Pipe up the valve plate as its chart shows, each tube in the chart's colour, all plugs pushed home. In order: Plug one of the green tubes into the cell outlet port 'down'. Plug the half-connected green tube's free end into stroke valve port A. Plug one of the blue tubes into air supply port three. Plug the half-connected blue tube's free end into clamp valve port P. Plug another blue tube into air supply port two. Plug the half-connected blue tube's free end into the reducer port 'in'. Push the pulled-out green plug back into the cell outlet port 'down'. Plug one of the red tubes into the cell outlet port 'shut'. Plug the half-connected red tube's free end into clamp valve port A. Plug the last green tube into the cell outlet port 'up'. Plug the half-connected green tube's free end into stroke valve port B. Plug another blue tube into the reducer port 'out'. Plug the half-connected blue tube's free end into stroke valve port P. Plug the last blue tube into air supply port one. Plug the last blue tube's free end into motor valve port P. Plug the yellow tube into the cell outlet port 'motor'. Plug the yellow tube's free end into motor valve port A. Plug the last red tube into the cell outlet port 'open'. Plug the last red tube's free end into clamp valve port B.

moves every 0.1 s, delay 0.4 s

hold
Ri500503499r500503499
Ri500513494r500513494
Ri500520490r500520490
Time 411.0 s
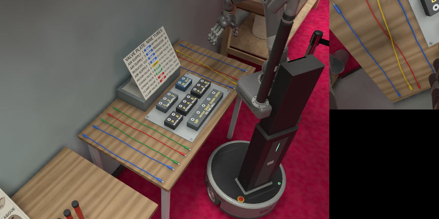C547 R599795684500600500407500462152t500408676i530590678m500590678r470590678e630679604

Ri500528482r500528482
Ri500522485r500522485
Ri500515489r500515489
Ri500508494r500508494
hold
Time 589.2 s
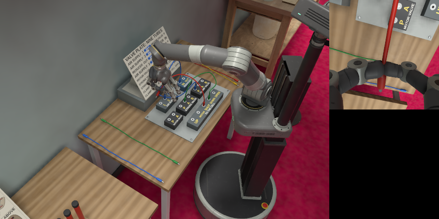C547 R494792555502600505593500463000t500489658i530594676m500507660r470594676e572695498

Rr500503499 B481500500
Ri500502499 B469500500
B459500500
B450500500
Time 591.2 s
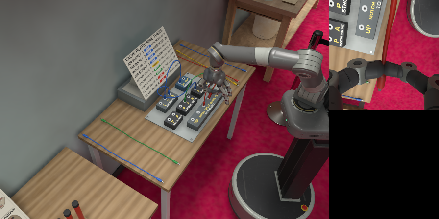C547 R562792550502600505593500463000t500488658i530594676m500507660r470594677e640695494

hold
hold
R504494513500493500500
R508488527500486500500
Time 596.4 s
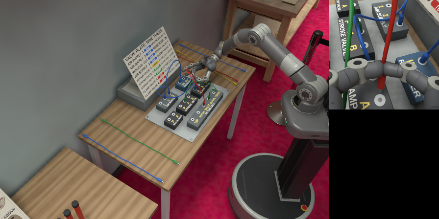C547 R551842634431552449441500581000t500488658i530594677m500507660r470594677e627737604

hold
hold
R503505501
R505510503
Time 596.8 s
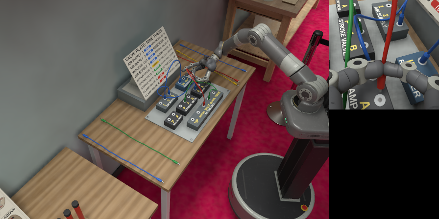C547 R551842634431552449441500581000t500488658i530594676m500507660r470594677e627737604

R505511504
R503510503
R502509501
R502508500
R502506500
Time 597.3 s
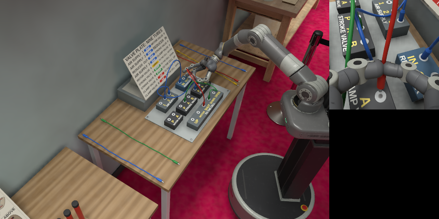C547 R552846635431552449441500581000t500488658i530594676m500507660r470594677e628740606

R502504501
R505502503t500511494i500501500m500484490r500501500
R507500505t500512492m500481488
R509501505t500514491m500479486
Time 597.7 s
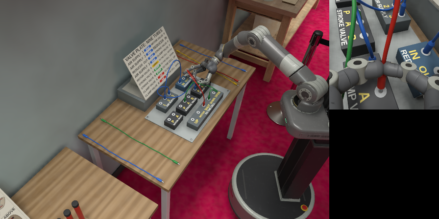C547 R553849635431551449441500581000t500488658i530594676m500507660r470594677e628742607

R509501505t500515489m500477483
R508502504t500517488m500474481
R507503504t500518488m500473480
R506503503
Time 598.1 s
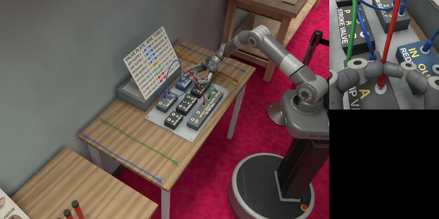C547 R555848636431551449441500581000t500489658i530595676m500507660r470595676e629742608

R505504503
R504504502t500517488
hold
hold
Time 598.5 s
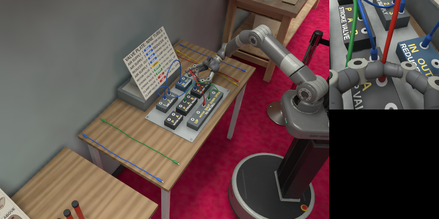C547 R557848638431551449441500581000t500489658i530595676m500507660r470595677e630742609

R501504500
R501506500
R501507500
R502509501
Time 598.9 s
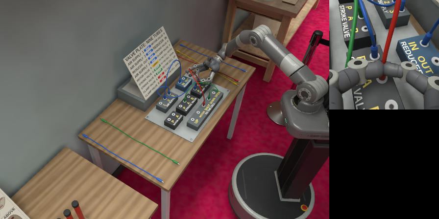C547 R558849638431551449441500581000t500489658i530595676m500507660r470595677e630742609

R502511501
R503512501
R502509501
hold
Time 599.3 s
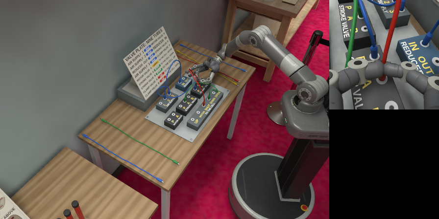C547 R557849638431551449441500581000t500489658i530595676m500507660r470595677e630744610

hold
R502503501
R502499501m500474481
R502498501t500511492i500507496m500482487r500507496
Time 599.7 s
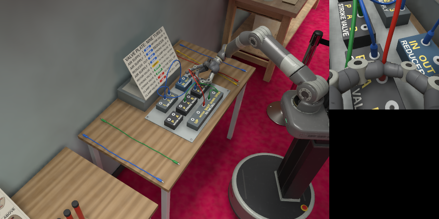C547 R557850638431551449441500581000t500489658i530595676m500507660r470595677e630744610

Rt500499498i500517491m500498496r500520488
Rt500491501i500522487m500510500r500520488
Rt500490500i500520487m500512500r500516490
Rt500491500i500513490m500511500r500514489
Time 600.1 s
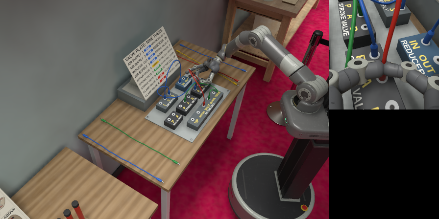C547 R558850638431551449441500581000t500489658i530596676m500507660r470596676e630743609

Rt500493500i500509492m500506501r500510492
Rt500495499m500502500
Rm500499500
Rm500499500r500501499
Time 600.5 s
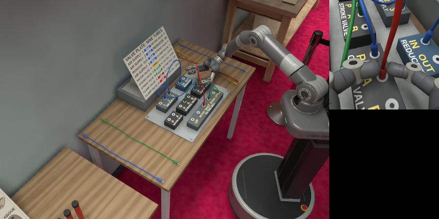C547 R558850638431552449441500581014t500480658i530619662m500517660r470617663e630743610

Rt500500501
Rt500501501
Rt500502501
hold
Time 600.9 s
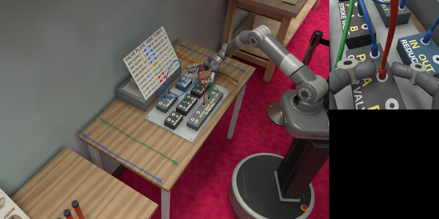C547 R558850638431552449441500581020t500476657i530624657m500519660r470624657e630743609

Rt500502500
hold
Rt500502500
hold
